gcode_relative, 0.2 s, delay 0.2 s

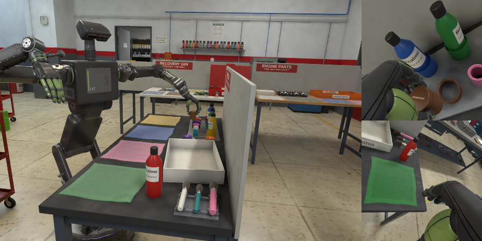R 369 -386 304, 0 0 -100, 100 0 0, 96, tips 15 -12 123, 21 106 124, 4 106 125, -13 107 122, -28 104 102. L 415 520 103, 1 -1 -100, -74 -67 0, 37, tips 15 -20 124, 21 -72 125, 4 -72 126, -12 -66 122, -27 -84 109. Base. Camera 1360 -832 481, -59 76 -25, 78 62 4

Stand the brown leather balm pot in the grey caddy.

T2 G91 G1 X10.2 Y-3.3 Z-7.1 A0.0 B0.0 C0.0 S22.4
